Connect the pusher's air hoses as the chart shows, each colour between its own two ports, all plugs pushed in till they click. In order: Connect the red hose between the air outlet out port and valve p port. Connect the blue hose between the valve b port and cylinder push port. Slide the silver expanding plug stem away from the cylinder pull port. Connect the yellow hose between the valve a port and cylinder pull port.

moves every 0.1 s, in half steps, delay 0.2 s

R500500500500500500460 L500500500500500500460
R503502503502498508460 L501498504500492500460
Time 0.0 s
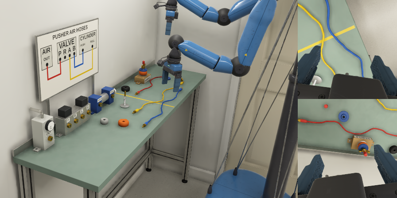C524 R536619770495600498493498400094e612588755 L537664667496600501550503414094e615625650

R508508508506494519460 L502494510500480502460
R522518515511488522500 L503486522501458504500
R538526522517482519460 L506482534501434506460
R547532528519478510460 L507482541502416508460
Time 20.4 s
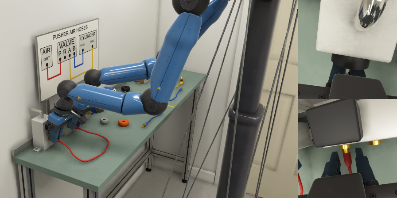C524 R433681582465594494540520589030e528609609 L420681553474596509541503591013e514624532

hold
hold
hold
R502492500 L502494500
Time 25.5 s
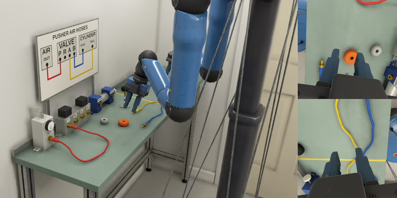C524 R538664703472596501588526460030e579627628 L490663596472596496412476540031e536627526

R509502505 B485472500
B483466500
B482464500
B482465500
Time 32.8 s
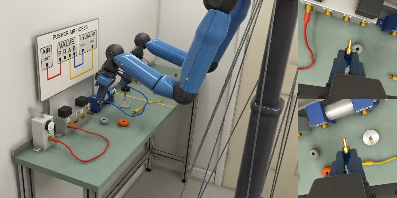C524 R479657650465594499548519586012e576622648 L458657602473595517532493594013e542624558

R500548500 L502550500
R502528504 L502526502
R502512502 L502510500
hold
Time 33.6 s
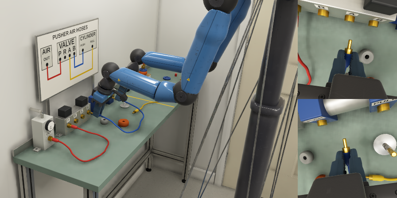C524 R474675645464593495540520589012e576622647 L455675601474595519541493591013e543624557

R484504486 L501504522
R471512473 L499512538500500498500
R460520467 L496520551
R460524469 L496524547502500498500
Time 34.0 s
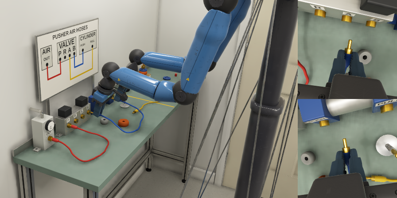C524 R473675644464593495540520589012e574621647 L455676603474595519541493591013e542624558

R471524475 L498524536
R480514486 L495516523
R486504500 L489504511
R483498508 L485498508
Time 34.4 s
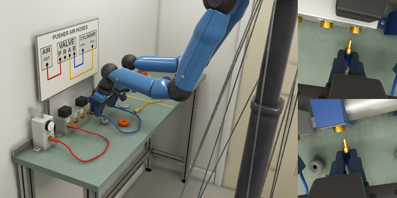C524 R465680638464593496540520589012e565617645 L454680612476595520541492591013e538623562

R481500510 L481498508
R483500508 L483500508
R487500508 L487500508
R489500505500500502500 L489500505
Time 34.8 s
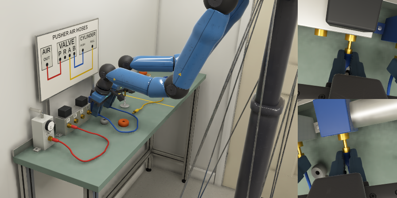C524 R461681638464593495540520589012e561615645 L451681615476595520541492591013e534621564

hold
hold
R487500508 L485500508
R485500508 L485500508500500502500
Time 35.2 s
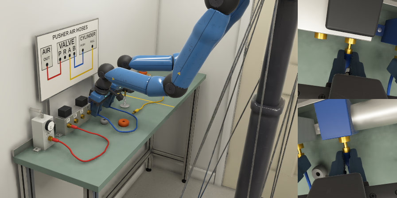C524 R461681638464593495540520589012e560614645 L450681615476595520541491591013e533620565

R477500511502500504500 L477500511502500504500
R469500514 L469500514503498506500
R466500516 L466500516
R464500516501502506500 L462502519503500506500
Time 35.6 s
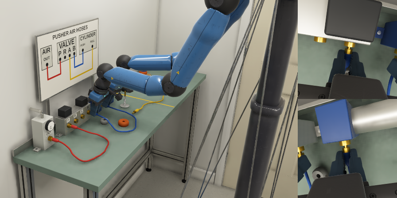C524 R459681638464593495540520590012e558613645 L449682616476595519541492591013e531620566

R469502514
R469500514503502506500
hold
hold
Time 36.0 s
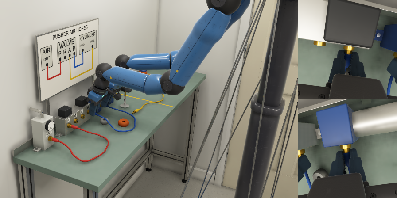C524 R458681639464593495540520590012e556612645 L448682616476595519541492591013e529619567

R479500511 L479500511
R489500505500500504500 L487500506502500504500
R498500502500500502500 L496500502500500500500
R504500500500500500500 L504500500
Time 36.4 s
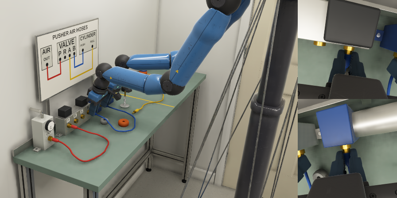C524 R458681639464593495540520590012e556612645 L448682616476595520541492591013e530619566

R506500499 L504500500500500500500
hold
L504500500
hold
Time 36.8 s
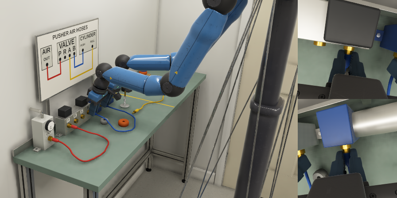C524 R458681639464593495539520590012e558614645 L448681616476595519541492591013e531620566

R506500499500500498518 L504500500500500500518
hold
hold
hold
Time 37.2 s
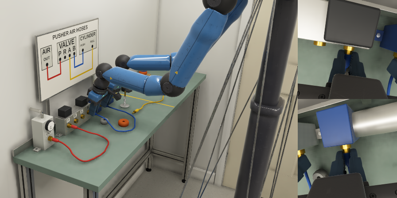C524 R458681639464593495539520590012e558614645 L448682616476595520540492591013e532620566

hold
hold
R500498500 L500498500
R502486498 L504486498
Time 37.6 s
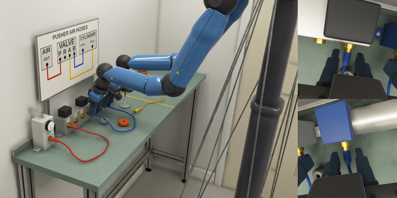C524 R459681639465593495540520590030e559614645 L449681616476595520541492591031e532620565

R508468497 L510468497
R518442496500502500500 L515442494
R530424498500504500500 L524424495500498500500
R548432516500512500500 L532430502498494500500
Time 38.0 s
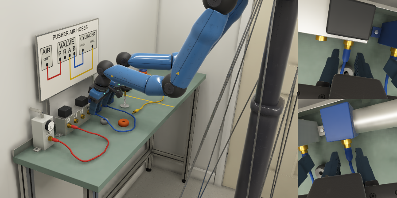C524 R460677638465593495540520590030e560614645 L450677616476595520540491591031e533621565

R565452539498522500500 L538450514498490500500
R576476559498532500500 L537472526498486500500
R581494575500536500500 L534492534498484498500
R580502583500538500500 L531500539498484498500
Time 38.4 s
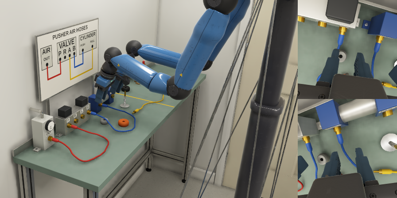C524 R470664642464593497548521585030e570619646 L456664616475595518537492593031e537622564

R577502586500540500500 L527500539498484500500
R576502584500540500500 L527500539498484500500
R576502584500538500500 L527500539498484500500
R576500584500538498500 L527498539498484500500
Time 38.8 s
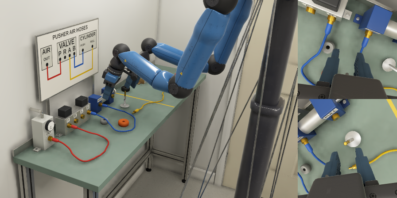C524 R489663662464593508572522566030e586625649 L463663625473595512523494597031e539622567

R576500584498540498500 L525498539498484500500
R576502584500540500500 L525500539500484500500
R576502584500538500500 L527500539500484500500
R576500584500538500500 L527498539498484500500
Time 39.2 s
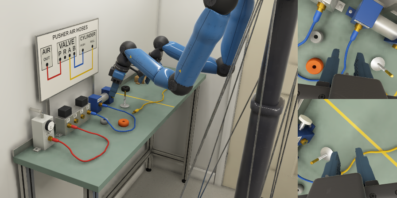C524 R505663680468593517588522542030e598626649 L469663634471596507511496599031e539621572

R576500584500538500500 L527498539498484500500
R576500582500538500500 L527500539498482500500
R578502581500540498500 L527498539498482500500
R578502583500540498500 L527498539498484500500
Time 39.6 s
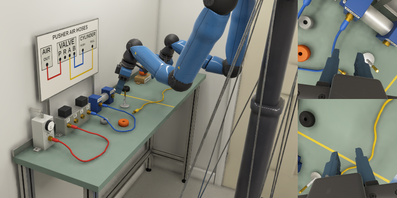C524 R522664698474593525596523516030e605627647 L475663643470596502498497600031e540619577

R576500584500538500500 L527500539500484500500
R576500584500538500500 L527500539498484500500
R578502581502540500500 L527498539498484500500
R578502581502540498500 L527498539498484500500
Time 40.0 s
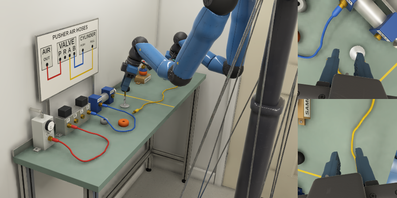C524 R539664716482594530596523487030e607627646 L481663652470595497485498599031e539616584

R576502580500538498500 L525500537498484500500
R567502571500532500500 L522500534500486500500
R553502556500526500500 L517498526500490500500
R532500534500516498500 L512498515500494500500
